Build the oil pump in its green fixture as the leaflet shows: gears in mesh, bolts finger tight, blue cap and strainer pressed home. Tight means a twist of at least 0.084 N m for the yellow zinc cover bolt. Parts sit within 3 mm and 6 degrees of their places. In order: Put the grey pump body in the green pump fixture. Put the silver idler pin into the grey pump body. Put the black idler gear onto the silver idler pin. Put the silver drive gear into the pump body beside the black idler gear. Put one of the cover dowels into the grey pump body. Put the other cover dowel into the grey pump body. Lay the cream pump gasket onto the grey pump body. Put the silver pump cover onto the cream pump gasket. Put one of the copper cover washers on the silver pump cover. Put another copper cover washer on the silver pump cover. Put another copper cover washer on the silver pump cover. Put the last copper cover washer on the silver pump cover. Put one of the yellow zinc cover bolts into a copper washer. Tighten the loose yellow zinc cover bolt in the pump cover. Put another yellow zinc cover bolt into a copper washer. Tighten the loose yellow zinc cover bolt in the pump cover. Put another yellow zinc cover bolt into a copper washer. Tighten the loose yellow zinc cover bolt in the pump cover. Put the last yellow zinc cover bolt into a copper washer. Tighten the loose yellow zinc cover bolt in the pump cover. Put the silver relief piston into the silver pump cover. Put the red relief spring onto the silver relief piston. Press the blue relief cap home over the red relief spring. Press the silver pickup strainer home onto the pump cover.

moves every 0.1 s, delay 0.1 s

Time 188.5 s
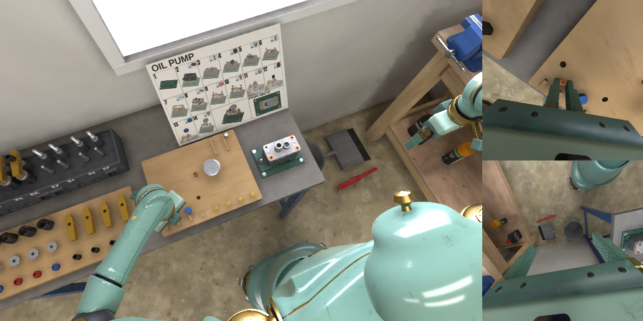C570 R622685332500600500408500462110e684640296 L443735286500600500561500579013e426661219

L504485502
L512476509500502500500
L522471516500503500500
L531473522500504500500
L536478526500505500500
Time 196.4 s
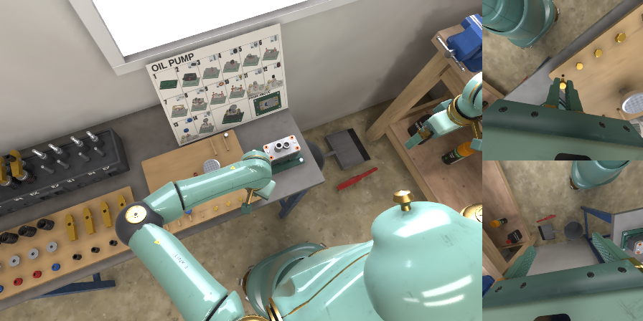C570 R622685332500600500408500462110e684640296 L506724306501600500412501547012e445654269

L519468533500465500500
L524480542499457500500
L525490543500455500500
L522498538501459500500
L518504532501465500500
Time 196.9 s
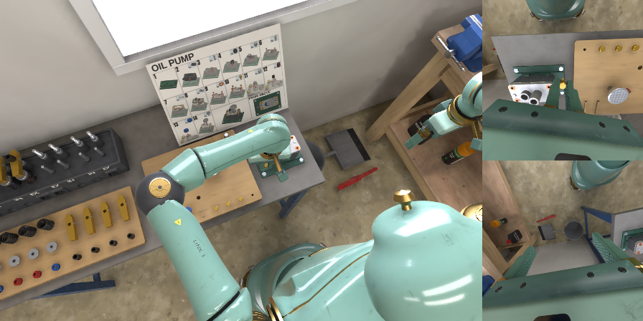C570 R622685332500600500408500462110e684640296 L516712324501600499402500480012e458640281

L512508521502478500500
L506509510501489500500
L501506503
L500502500
hold
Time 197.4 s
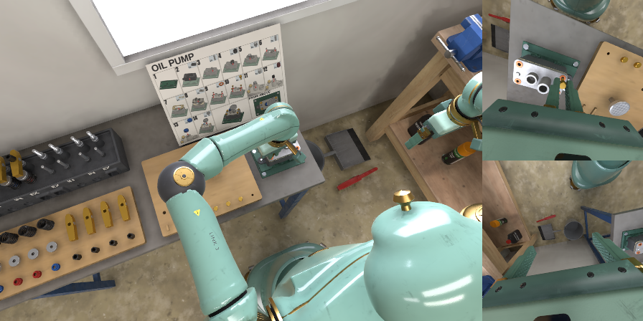C570 R622685332500600500408500462110e684640296 L520715332501600500412501453012e468641287

hold
L500501500
L500502499
L500503499
L500504500501500500500
L500504500
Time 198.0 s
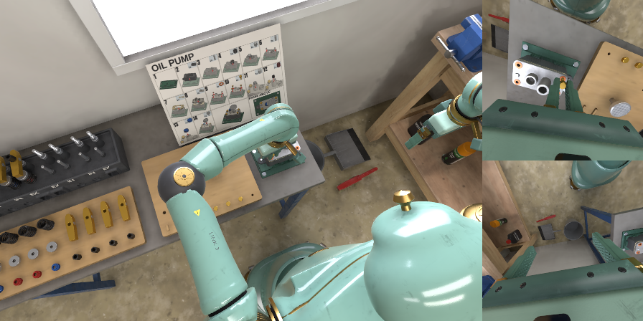C570 R622685332500600500408500462110e684640296 L521716332501600500412501453012e468641287

L500504499
L500504499
L500504500
L500505500
L500505499
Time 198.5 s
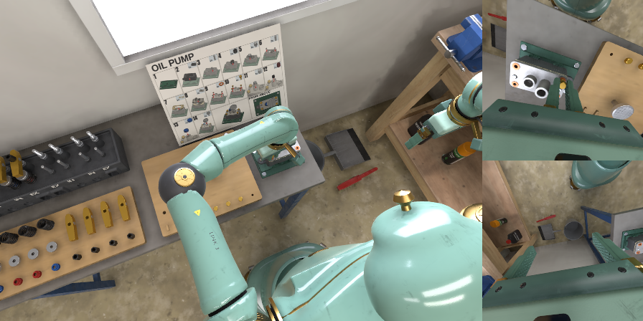C570 R622685332500600500408500462110e684640296 L521719332501600501412501453012e468643287

L500503499
hold
hold
L500499500500522500500
L500499501500544500500
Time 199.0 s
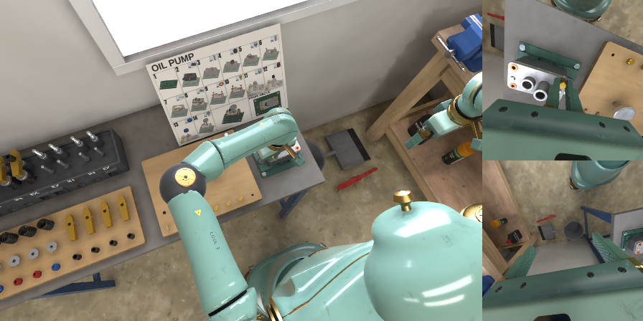C570 R622685332500600500408500462110e684640296 L521720332501600501412501453012e468644287

L500499501500552500500
L500499501500553500500
L500499501500554500500
L500499501500554500500
L501499501501554500500
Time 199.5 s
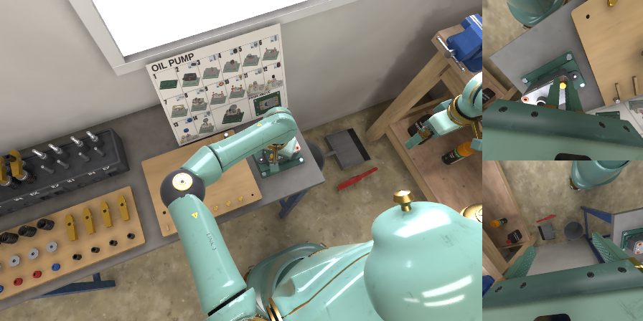C570 R622685332500600500408500462110e684640296 L520721332501600500409501541012e467651286

L501499501501554500500
L501499501500553500500
L501499501500552500500
L501499501501553499500
L501499501501554499500
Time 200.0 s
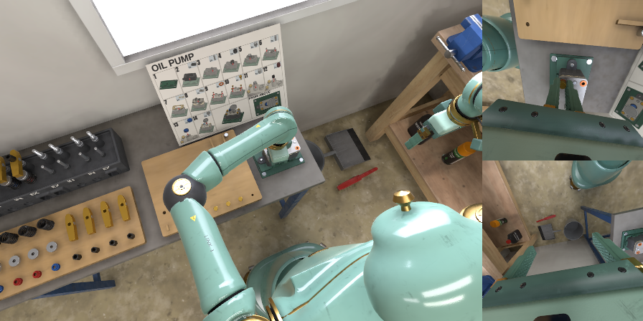C570 R622685332500600500408500462110e684640296 L520721332500600499485501599012e467657285

L501499501500554500500
L501499501500553500500
L501499501500553499500
L501499501500553499500
L501499501501554499500
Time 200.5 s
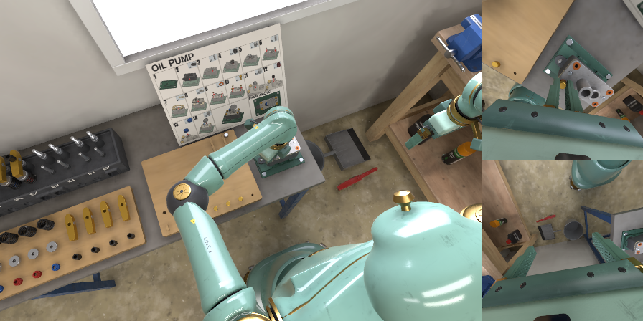C570 R622685332500600500408500462110e684640296 L520721332500600499575501566012e467663284

L501499500501554500500
L501499500501553500500
L501499500500554499500
L501499500500553499500e505514497
L501499500500553500500
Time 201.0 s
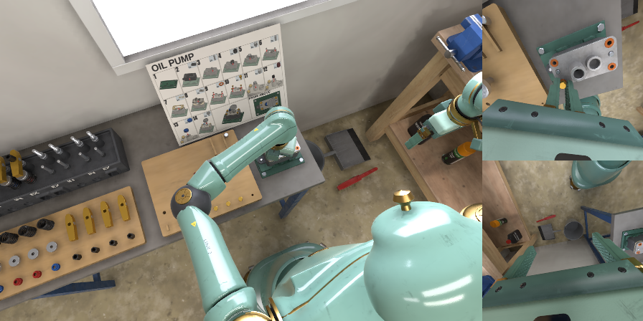C570 R622685332500600500408500462110e684640296 L520721332500600499593500462012e469670282

L501499500500554500500
L501499500500549499500
L501499500500532499500
hold
hold
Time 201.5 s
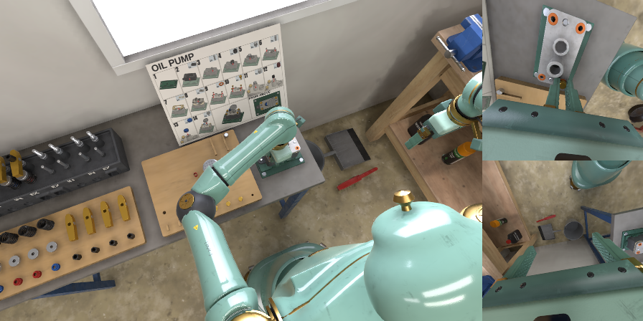C570 R622685332500600500408500462110e684640296 L520721332500600499541499409012e470674281

hold
L501499500500492500514
L501499500500482500507
L501499500500466500500
L500499500500452500500
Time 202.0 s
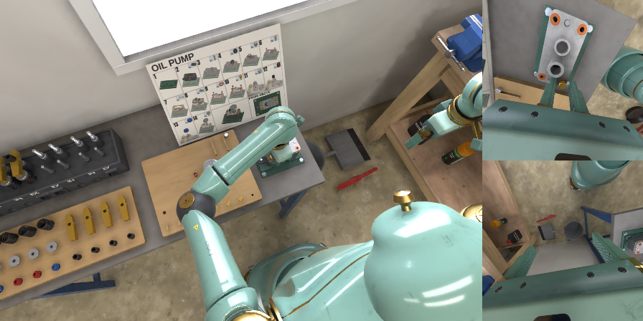C570 R622685332500600500408500462110e684640296 L520721332500600499550499413024e470673282

L499499500501446500500
L500499500501445500500
L500499499500445500500
L500499499500445500500
L500499500500445500500
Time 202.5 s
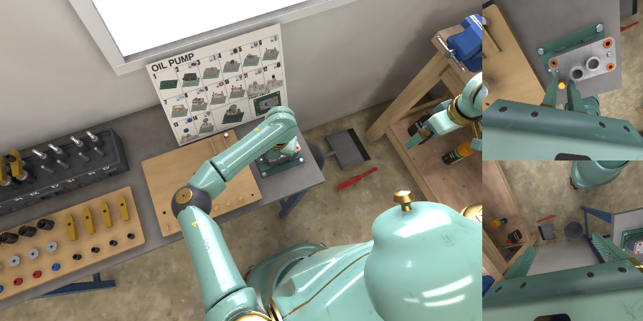C570 R622685332500600500408500462110e684640296 L520721332500600499600500492019e468667283

L500499500500445500500e498492502
L500499500500445500500
L500499500500445500500
L500498500500444500500
L500499499500446500500
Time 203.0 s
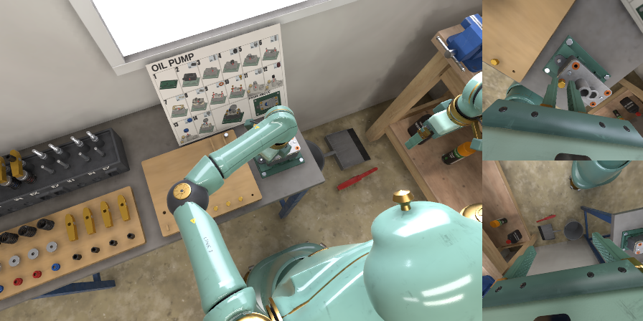C570 R622685332500600500408500462110e684640296 L520720333500600499558500582019e467662284

L500499499500445500500
L499499500500446500500
L499499500500446500500
L500499499500445500500
L500499499500445500500
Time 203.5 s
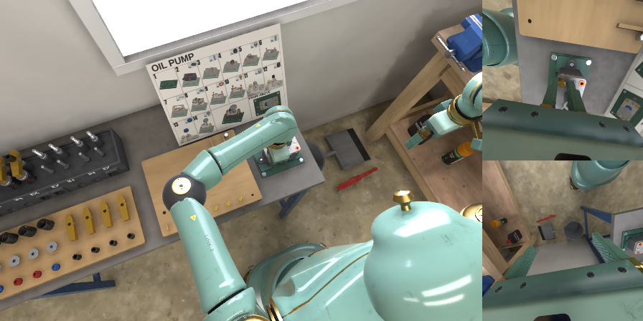C570 R622685332500600500408500462110e684640296 L520720333501600500460500592019e466655285

L500499499500445500500
L500499500500446500500
L500499500500446500500
L500500499500445500500
L500499499500445500500
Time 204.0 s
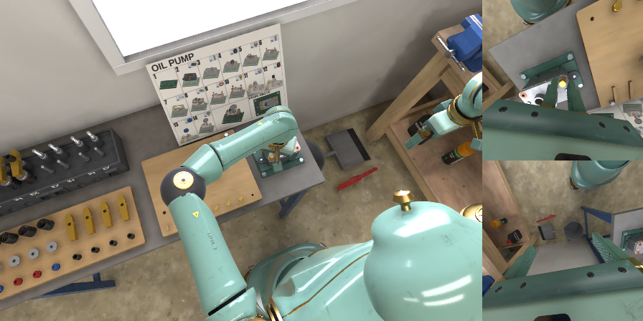C570 R622685332500600500408500462110e684640296 L520720333500600500401500513019e467648286

L500499499500445500500
L500500499500448500500
L500500499501459500500
L500499500501474500488
L500499500500491499500
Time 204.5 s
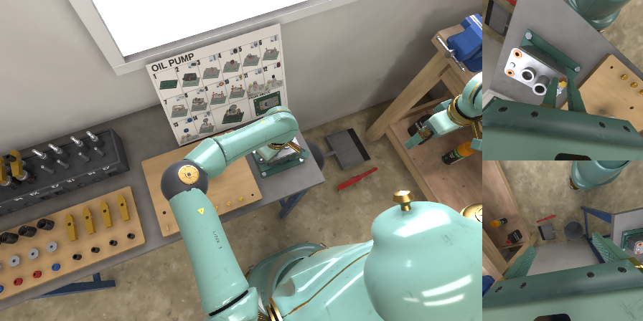C570 R622685332500600500408500462110e684640296 L520720332500600500431500427019e469641287

L500499500500505500500
L500499500500518500500
L500499500500528500500
L500499500500540500500
L500499500500550500500
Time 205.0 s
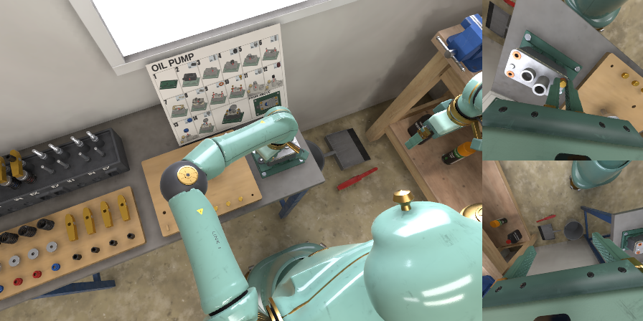C570 R622685332500600500408500462110e684640296 L520720332500600500421500438012e469642287

L500499500500554500500
L500499500500555500500
L500499500500554500500
L500499500500555500500
L500499500500554500500
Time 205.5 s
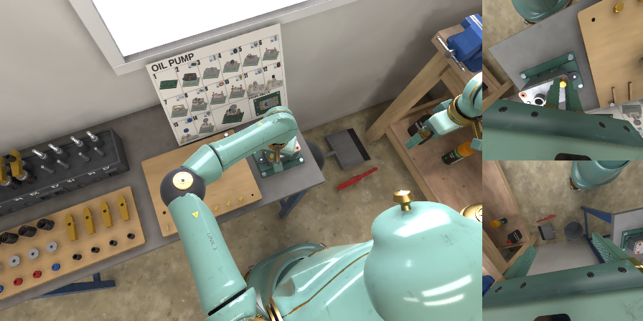C570 R622685332500600500408500462110e684640296 L520720332501600500409501541012e467651286

L500499500500555500500
L500499500500555500500
L500499500500555500500
L500499501500555500500
L500499501500554500500
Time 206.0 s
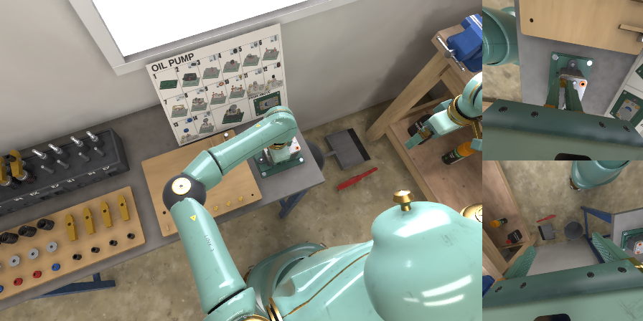C570 R622685332500600500408500462110e684640296 L521720332501600499478501598012e466657285

L500499501501555500500
L500499501501555499500
L500499501500554499500
L500499501500555500500
L500499501501556500500
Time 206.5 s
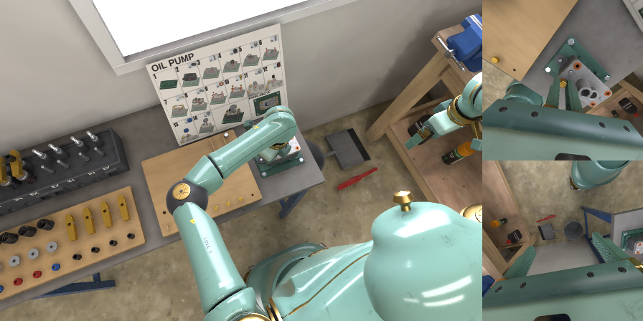C570 R622685332500600500408500462110e684640296 L520720332501600499572500570012e467663284

L500499501501555500500
L500499501501555500500
L501499501501554499500
L501499501500555499500
L501499501500556500500
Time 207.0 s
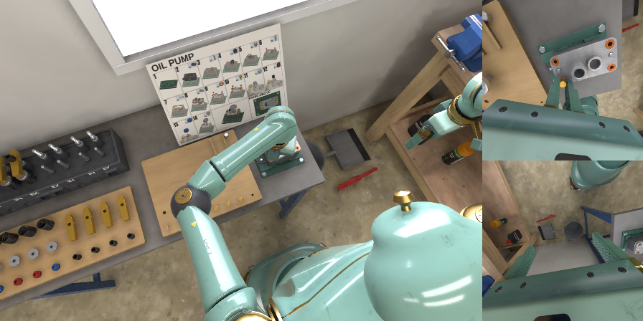C570 R622685332500600500408500462110e684640296 L520720332500600499597500475012e468669283

L501499501501555500500e505514496
L501499500501551499500
L501499500500531499500
L501499500500511500500
hold
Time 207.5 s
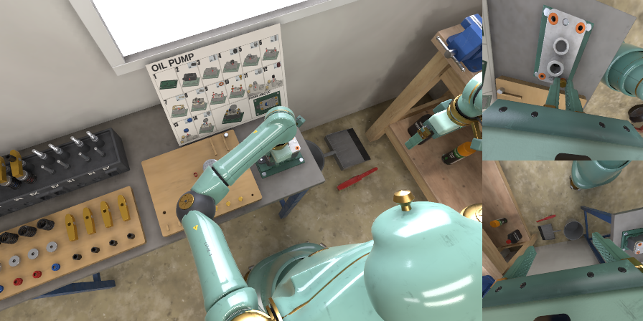C570 R622685332500600500408500462110e684640296 L520720332500600499541499409012e470674281

hold
L501499500500492500515
L501499500500482500507
L501500500500466500500
L500500500501453500500
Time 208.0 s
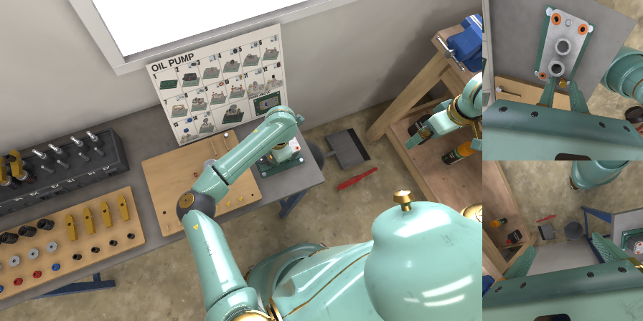C570 R622685332500600500408500462110e684640296 L520720332500600499556499417019e470672282

L500500499501447500500
L501499499500445500500
L501499500500445499500
L500499500500445500500
L500500499500445500500
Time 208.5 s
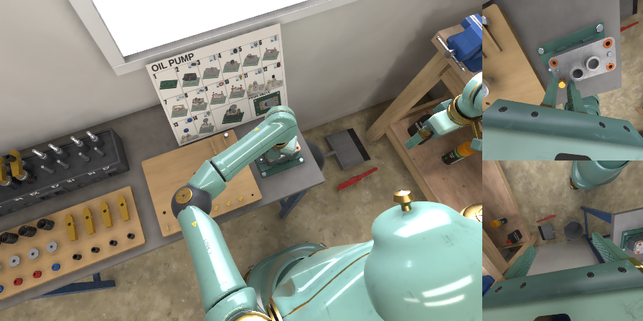C570 R622685332500600500408500462110e684640296 L520720333500600499600500492019e468668283

L500500499500445500500
L500499500500445500500
L500499500500445500500e499492502
L499499500500445500500
L499499500500445500500
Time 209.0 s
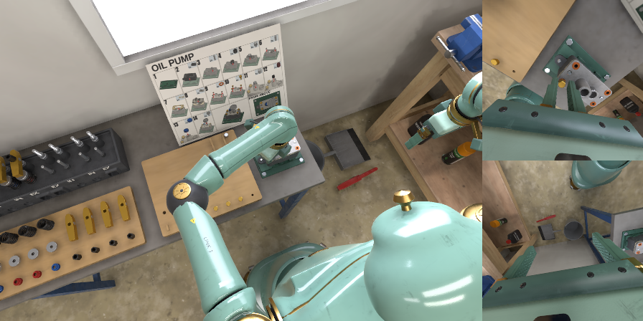C570 R622685332500600500408500462110e684640296 L521720333501600500558500581019e467662284

L500499500500445500500
L500500499500445500500
L500500499500445500500
L499499500500445500500
L500499500500446500500
